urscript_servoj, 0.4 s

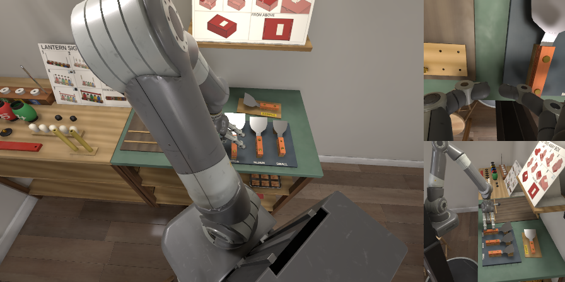R joints -25 22 -63 138 21 42 59, 351 -197 79, -1 -2 -100, -69 -73 2, 12, tips 0 -19 158, 30 125 157, 0 17 160, -30 124 157. Torso joints 734. Base. Head -40 56. Camera -5 111 771, 43 -36 -83, -64 -77 0
servoj([-0.4285, 0.3890, -1.0940, 2.4029, 0.3741, 0.7312, 1.0331])
rq_move(235)
set_thumb([0.000, -0.019, 0.158])
set_index([0.030, 0.125, 0.157])
set_middle([0.000, 0.017, 0.160])
set_ring([-0.030, 0.124, 0.157])
set_torso([0.734])
set_base([0.000, 0.000, 0.0000])
set_head([-0.6903, 0.9735])

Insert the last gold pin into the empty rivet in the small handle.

servoj([-0.6157, 0.4580, -1.0422, 2.3164, 0.4155, 0.7940, 1.2333])
rq_move(234)
set_ring([-0.030, 0.124, 0.156])
set_base([0.000, 0.000, 0.0002])
